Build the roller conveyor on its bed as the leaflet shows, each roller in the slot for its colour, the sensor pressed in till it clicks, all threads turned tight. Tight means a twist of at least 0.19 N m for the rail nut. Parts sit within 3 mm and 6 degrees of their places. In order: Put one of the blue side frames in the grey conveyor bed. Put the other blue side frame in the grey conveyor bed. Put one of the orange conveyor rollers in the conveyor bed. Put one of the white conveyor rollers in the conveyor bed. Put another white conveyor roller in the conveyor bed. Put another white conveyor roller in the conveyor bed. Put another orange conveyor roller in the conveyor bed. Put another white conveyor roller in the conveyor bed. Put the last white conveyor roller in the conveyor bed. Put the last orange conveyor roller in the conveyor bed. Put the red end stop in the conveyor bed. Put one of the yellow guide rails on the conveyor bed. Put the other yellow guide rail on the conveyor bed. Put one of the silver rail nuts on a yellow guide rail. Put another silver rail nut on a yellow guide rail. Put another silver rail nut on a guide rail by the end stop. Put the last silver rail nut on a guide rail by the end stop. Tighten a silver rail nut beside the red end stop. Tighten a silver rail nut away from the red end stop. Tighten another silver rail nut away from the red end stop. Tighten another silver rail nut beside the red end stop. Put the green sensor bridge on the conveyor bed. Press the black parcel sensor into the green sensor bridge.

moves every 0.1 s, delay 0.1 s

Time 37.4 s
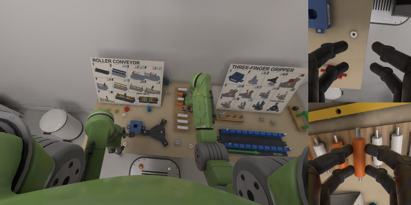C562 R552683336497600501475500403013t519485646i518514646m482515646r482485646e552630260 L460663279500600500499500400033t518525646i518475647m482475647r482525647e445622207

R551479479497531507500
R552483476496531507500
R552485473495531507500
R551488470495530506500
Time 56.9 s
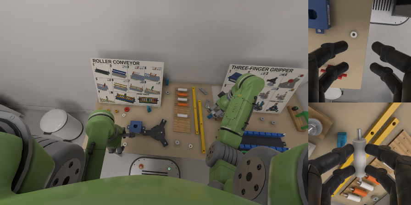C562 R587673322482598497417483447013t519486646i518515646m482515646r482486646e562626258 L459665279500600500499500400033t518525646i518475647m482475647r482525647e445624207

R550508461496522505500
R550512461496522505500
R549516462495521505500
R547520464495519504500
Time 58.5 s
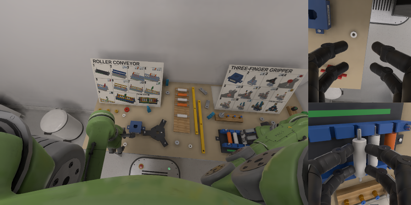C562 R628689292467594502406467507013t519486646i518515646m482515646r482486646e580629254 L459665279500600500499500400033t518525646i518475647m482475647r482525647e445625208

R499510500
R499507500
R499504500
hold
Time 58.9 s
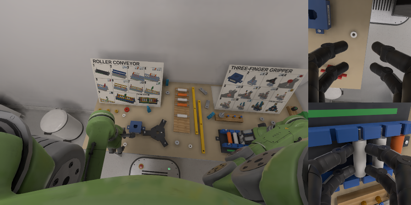C562 R628694292467594502406467507013t519486646i518515646m482515646r482486646e580630254 L459665279500600500499500400033t518525646i518475647m482475647r482525647e445625207

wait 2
Rt500511496i500484493m500484494r500515494
Rt500503499i500495499m500495499r500504499
Rt500499500i500501500m500501500r500499500
Rt500499500i500501500m500501500r500499500
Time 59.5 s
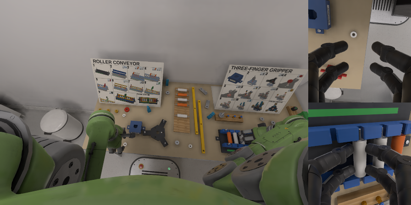C562 R628694292468595503406467507014t519485647i518516646m482515647r482485646e580631255 L459665279500600500499500400033t518525646i518475647m482475647r482525647e445625208

Rt500498500i500501500m500501500r500498500
Rt500498500i500502500m500502500r500498500
Rt500495500i500504500m500504500r500495500
Ri500504500m500505500
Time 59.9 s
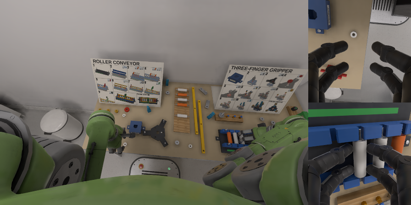C562 R628694292468595503406467507018t519483647i518518647m482517647r482483646e580631255 L459665279500600500499500400033t518525646i518475647m482475647r482525647e445625208

Rm500503500
Ri500501500m500501500
R499497499
R499488499
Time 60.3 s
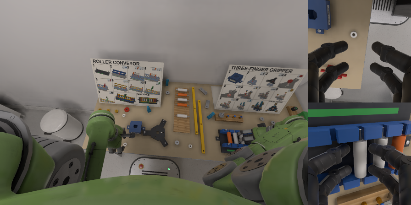C562 R627694292467595502406467507026t519479647i518521647m482521647r482479646e580631254 L459665279500600500499500400033t518525646i518475647m482475647r482525647e445625207

R498478500501499500500
R494471504501496499500
R486471508502492498500
R473474518505484496500
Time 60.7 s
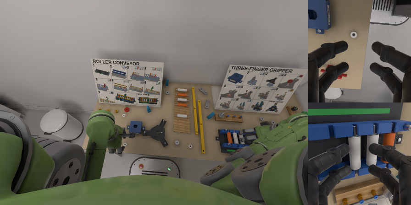C562 R627687292468595503405468504026t519479647i518521647m482521647r482479646e579628254 L459665279500600500499500400033t518525646i518475647m482475647r482525647e445625207

R461481526506478495500
R453486533507474494500
R450490536507472494500
R449492538506472495500
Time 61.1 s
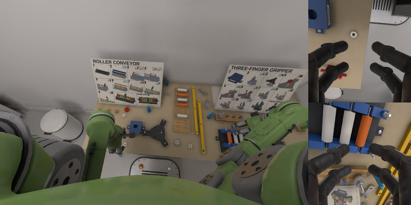C562 R615679300474596502405475480026t519479647i518521647m482521647r482479646e568627253 L459665279500600500499500400033t518525646i518475647m482475647r482525647e445625208

R449494539505473495500
R449495539505473495500
R447497537505473495500
R445499533505473495500
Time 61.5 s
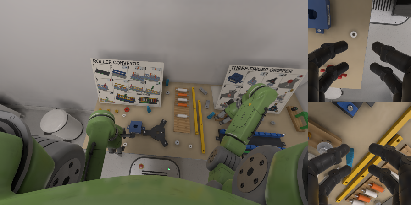C562 R592676318483599501422487438026t519479647i518521647m482521647r482479646e561628254 L459665279500600500499500400033t518525646i518475647m482475647r482525647e445625207

R443502528504472494500
R443507519503472494500
R442512512503471494500
R444517503502472495500
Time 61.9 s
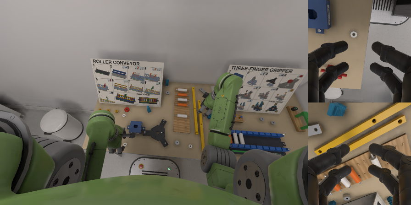C562 R569676329492600500452496412026t519479647i518521647m482521647r482479646e556629256 L460665279500600500499500400033t518525646i518475647m482475647r482525647e445625207

R449520498501475496500
R462522495501481497500
R475520495501487498500
R488512497
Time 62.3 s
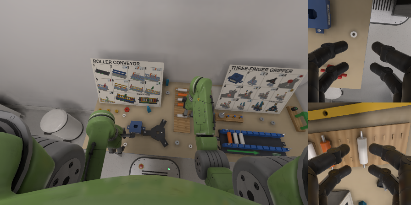C562 R549684330499600500485500401026t519479647i518521647m482521647r482479646e551632253 L460665279500600500499500400033t518525646i518475647m482475647r482525647e445625207

R497504499
hold
hold
hold
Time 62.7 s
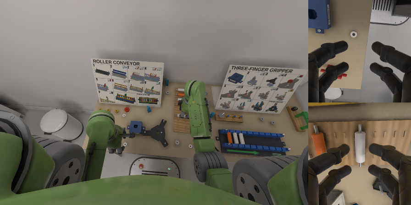C562 R545687329500600500490500400026t519479647i518521647m482521647r482479646e550633252 L460665279500600500499500400033t518525646i518475647m482475647r482525647e445625207

R500502499t500501500i500499500m500499500
R500511499t500503499i500497499m500497499r500503499
R500522499499501500500t500506498i500491497m500491497r500508498
R501526499t500501500i500498500m500498500r500501500
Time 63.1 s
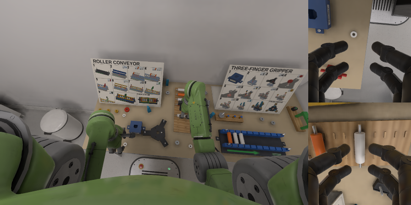C562 R545689329500600500490500400024t519480647i518520647m482520646r482479646e551634252 L460665279500600500499500400033t518525646i518475647m482475647r482525647e445625207

R501523499i500502501m500502501r500499501
R500514499
hold
Rt500499500
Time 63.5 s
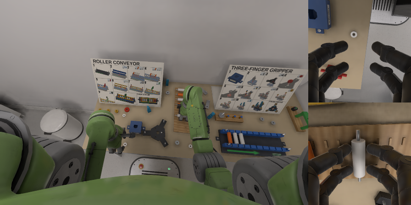C562 R546699328500600499489499401021t519481646i518519646m482518646r482481646e551636252 L460665279500600500499500400033t518525646i518475647m482475647r482525647e445625207

hold
Rt500503500i500498500m500498500r500502500
Rt500505500i500495500m500496500r500505500
Rm500495500
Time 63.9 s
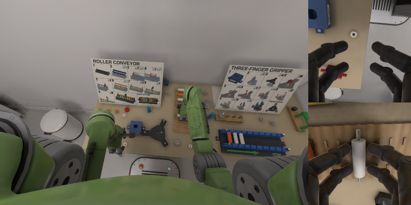C562 R546699329500600500490500401022t519481646i518519646m482519646r482481646e551636252 L460665279500600500499500400033t518525646i518475647m482475647r482525647e445625207

Rt500499500i500495500m500495500r500505500
Rt500504498i500496498m500496498r500504498
Rt500510496i500487495m500488495r500513495
Rt500516493i500480490m500480490r500521490
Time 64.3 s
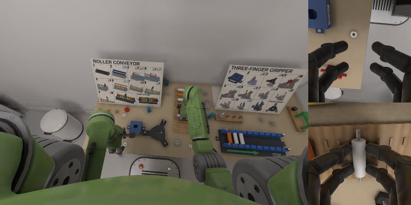C562 R546699329500600500490500401017t519483647i518516647m482516647r482484647e551636252 L460665279500600500499500400033t518525646i518475647m482475647r482525647e445625207

Rt500516493i500478490m500478490r500523489
R500498500
R500490500r500521490
R501480500
R505471501500503500500m500479491
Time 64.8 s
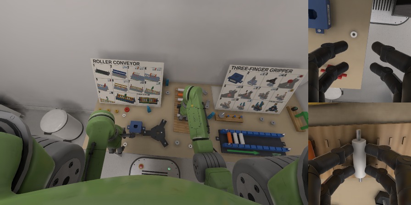C562 R545697329500600499489499401013t519485646i518515646m482515646r482485646e551636252 L460665279500600500499500400033t518525646i518475647m482475647r482525647e445625207

R512467503500508501500
R525468504499515503500
R538471505497522505500
R548476501496527506500
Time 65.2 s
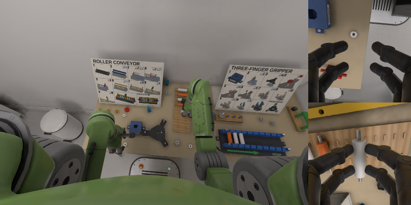C562 R551685330498600500478499402013t519485646i518515646m482515646r482485646e552633254 L460665279500600500499500400033t518525646i518475647m482475647r482525647e445625207

R553481496496529505500
R555487487496528505500
R555490480497527505500
R555494473497526504500
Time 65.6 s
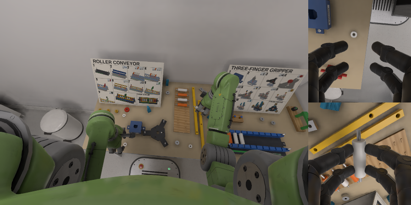C562 R571676328488599497443491419013t519485646i518515646m482515646r482485646e557629257 L459665279500600500499500400033t518525646i518475647m482475647r482525647e445625207

R554497469496524503500
R553499466496523503500
R553501465496523504500e516492496
R553503465496523504500
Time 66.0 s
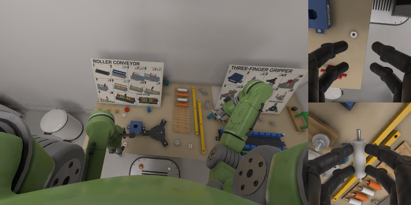C562 R594675317481598499419484444013t519485646i518515646m482515646r482485646e563627255 L459665279500600500499500400033t518525646i518475647m482475647r482525647e445625207

R553506466496523504500
R553509466495523505500
R553510467494523505500
R549514470494521504500
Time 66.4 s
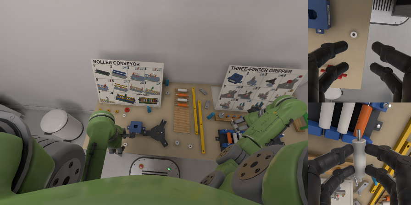C562 R616678303473596501407474475013t519485646i518515646m482515646r482485646e572626255 L460666279500600500499500400033t518525646i518475647m482475647r482525647e445625207

R544518473495519504500
R532521481496514503500
R520520488497509501500
R508513495
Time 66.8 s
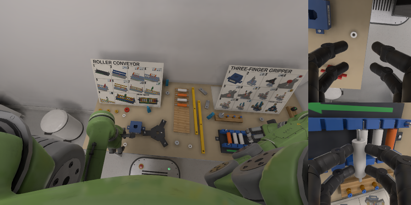C562 R633684293467594502406467501013t519485646i518514646m482515646r482485646e586625256 L459666279500600500499500400033t518525646i518475647m482475647r482525647e445625207

hold
hold
hold
R499504499
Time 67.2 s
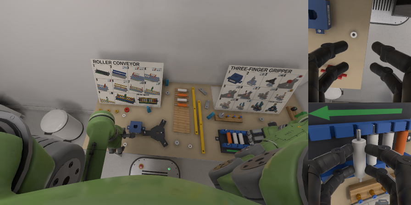C562 R636688291467594502406467507013t519485646i518514646m482515646r482485646e587627256 L459666279500600500499500400033t518525646i518475647m482475647r482525647e445625207

R499509499501501500500
R498511499
R499511500
R499510500
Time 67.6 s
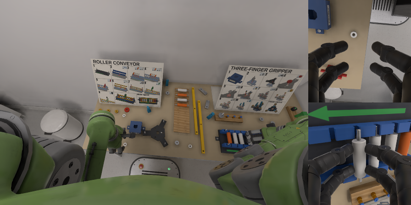C562 R636691291467594503406466507013t519485646i518514646m482515646r482485646e587628256 L459666279500600500499500400033t518525646i518475647m482475647r482525647e445625207

R499508500
hold
hold
hold
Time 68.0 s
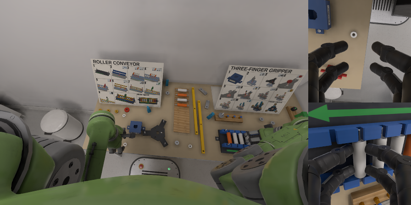C562 R636695291467594503406467507013t519485646i518515646m482515646r482485646e587629256 L459666279500600500499500400033t518525646i518475647m482475647r482525647e445625207

Rt500511496i500484493m500484493r500517493
Rt500504499i500494498m500494498r500506498
Rt500499500i500501500m500501500r500499500
Rt500499500i500501500m500501500r500499500
Rt500498500i500501500m500501500r500499500
Rt500498500i500502500m500502500r500498500
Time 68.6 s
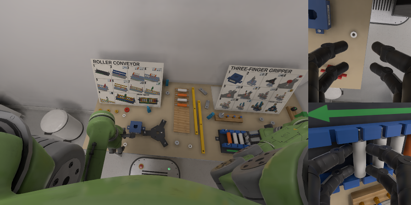C562 R636695291467594503406467507017t519483646i518517646m482517646r482483646e587629256 L459666279500600500499500400033t518525646i518475647m482475647r482525647e445625207

Rt500497500i500503500m500503500r500497500
hold
Ri500502500m500502500r500498500
Rt500499500i500502500r500498500
R499498500m500501500
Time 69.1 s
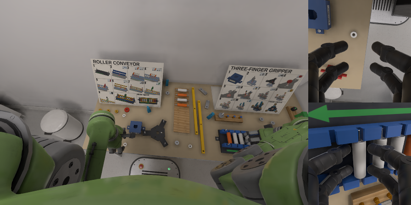C562 R636695291467594503406467507024t519480646i518520646m482520646r482480646e587629256 L459666279500600500499500400033t518525646i518475647m482475647r482525647e445625207

R499490500t500499500m500501500
R498480500
R495472503500498500500
R488471507501495499500
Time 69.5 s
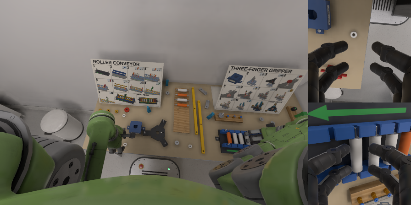C562 R635690291467594503406467507026t519479646i518521646m482521646r482479646e586628256 L459666279500600500499500400033t518525646i518475647m482475647r482525647e445625207

R475473515503488497500
R462477524505482496500
R453482530506478495500
R449486533507476495500
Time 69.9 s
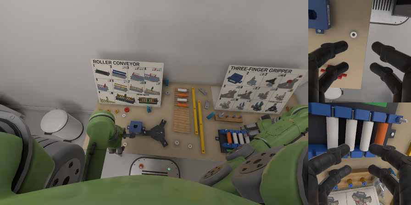C562 R626680297471596502405471491026t519479646i518521646m482521646r482479646e579626256 L459666279500600500499500400033t518525646i518475647m482475647r482525647e445625207

R447490534506475495500
R447492534506474495500
R448495534505474495500
R448496534505474495500
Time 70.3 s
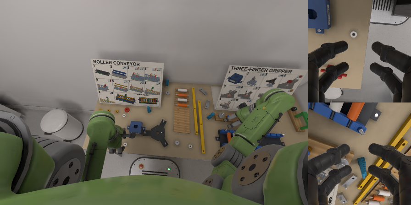C562 R603675312480598501414483452026t519479646i518521646m482521646r482479646e567627255 L460666279500600500499500400033t518525646i518475647m482475647r482525647e445625207

R447499535505474495500
R447501534504474495500
R447504534504474495500
R447507534503474495500
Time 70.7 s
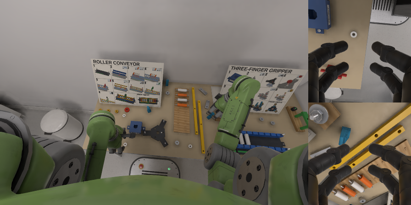C562 R584675325487599500434491426026t519479646i518521646m482521646r482479646e560629257 L459666279500600500499500400033t518525646i518475647m482475647r482525647e445625207

R448510534503474495500
R449512534502475495500
R451515532502476495500
R455518529502478496500
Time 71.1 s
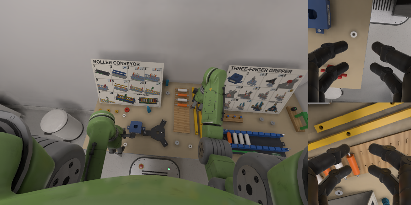C562 R560680340496600499469498405026t519479646i518521646m482521646r482479646e555630264 L460666279500600500499500400033t518525646i518475647m482475647r482525647e445625207

R466520521502483497500
R478518514501489498500
R490511506
R497504502
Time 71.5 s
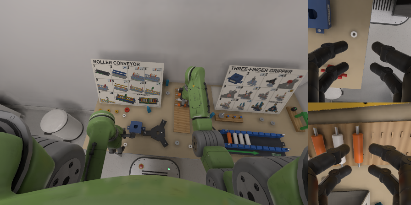C562 R548688348500600499490499400026t519479646i518521646m482521646r482479646e551630271 L460666279500600500499500400033t518525646i518475647m482475647r482525647e445625207

hold
hold
hold
hold
R501499499
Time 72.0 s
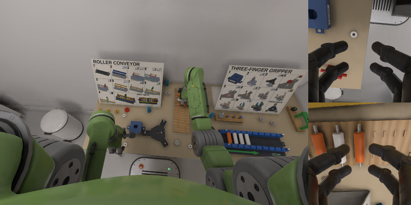C562 R547688349500600500490500400026t519479646i518521646m482521646r482479646e550631272 L460666279500600500499500400033t518525646i518475647m482475647r482525647e445625207

hold
hold
R501500499
hold
hold
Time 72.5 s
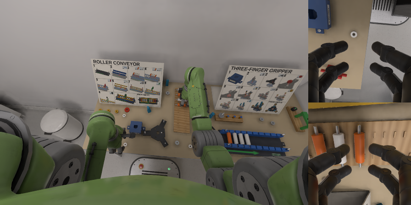C562 R548688349500600500490500400026t519479646i518521646m482521646r482479646e550631272 L460666279500600500499500400033t518525646i518475647m482475647r482525647e445625207

R500511499t500501500i500498500m500498500r500502500
R499523499t500506498i500491497m500491497r500510497
R499528499t500502499i500497499m500497499r500503499
R500523499t500507498i500491497m500491497r500510497
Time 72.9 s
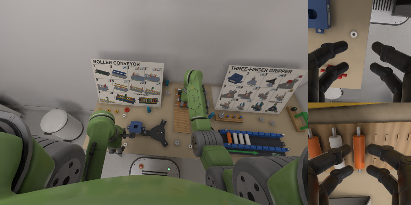C562 R548695349500600500490500400018t519482645i518516645m482516645r482484645e550632272 L460666279500600500499500400033t518525646i518475647m482475647r482525647e445625207

R501514499t500498502i500504502m500504502r500496502
R500504499t500497502r500495502
Ri500506503m500506503r500493503
Ri500503501m500503501r500496501
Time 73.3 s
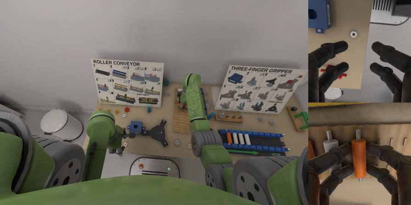C562 R547700349500600500490500400021t519481647i518518646m482518646r482482646e550633272 L460666279500600500499500400033t518525646i518475647m482475647r482525647e445625207

Rt500503500i500497500m500498500r500501500
Rt500505500i500494500m500494500r500505500
Rt500505500
Rt500501500i500498500m500494500r500505500
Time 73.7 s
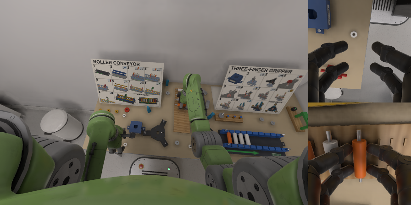C562 R547700349500600500490500400018t519484647i518517647m482517647r482483647e550633272 L460666279500600500499500400033t518525646i518475647m482475647r482525647e445625207

Rt500506497i500490496m500491496r500508496
Rt500512495i500482492m500483492r500516493
R500498499t500517492i500476488m500477488r500523488
R500490500r500522490
R501480499i500478490m500479490
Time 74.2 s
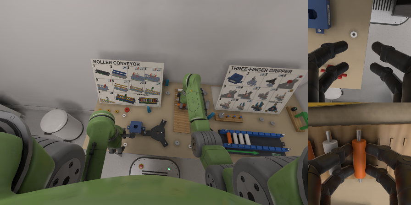C562 R547699348500600500490500400014t519485646i518515646m482515646r482485646e550633272 L460666279500600500499500400033t518525646i518475647m482475647r482525647e445625207

R504473497500501500500r500522490
R509470493500504501500
R520469487500509502500
R532471480500515503500
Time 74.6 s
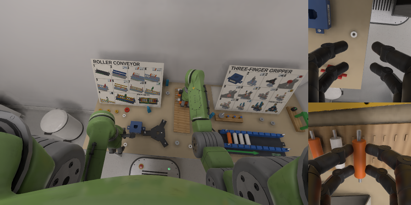C562 R549690347500600501488500401014t519485646i518515646m482515646r482485646e551632270 L460666279500600500499500400033t518525646i518475647m482475647r482525647e445625207

R543476473499519504500
R549481469498522505500
R551486468498523506500
R552489468498524505500
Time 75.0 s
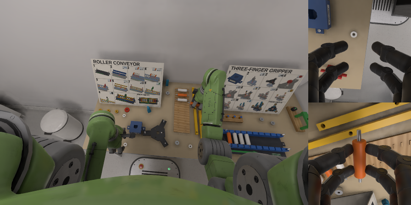C562 R565679338494600501463499407014t519485646i518515646m482515646r482485646e556631263 L460666279500600500499500400033t518525646i518475647m482475647r482525647e445625207

R553492468497524505500
R553495467496524505500
R553498467496524505500
R553500467496524505500
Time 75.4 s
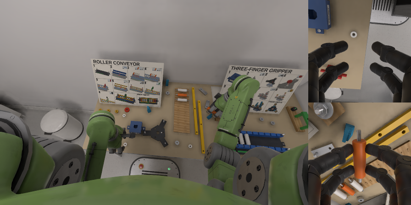C562 R587676325486599502434492425014t519485646i518515646m482515646r482485646e561630257 L460666279500600500499500400033t518525646i518475647m482475647r482525647e445625207

R553502467495523505500
R553503468495523505500
R552505468494523505500
R552506468494523505500
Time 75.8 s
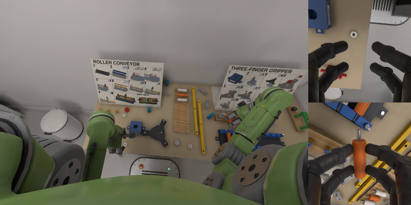C562 R609676312479598502414482452014t519485646i518515646m482515646r482485646e569628257 L459666279500600500499500400033t518525646i518475647m482475647r482525647e445625207

R552508467494523505500
R551509468494523505500
R548513470493521504500
R543516473494519504500e536490501 Le500501500
